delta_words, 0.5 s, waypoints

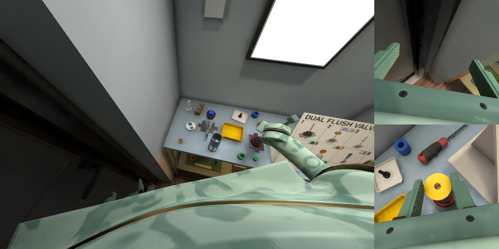R 401 529 303, 48 72 50, 72 0 -69, 41. L -276 648 62, -36 61 70, 89 1 45, 110. Base. Camera 671, 0 84 54, 100 0 0

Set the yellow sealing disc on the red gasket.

R down 32 tipaway 0 close 6 L right 0 B500500500
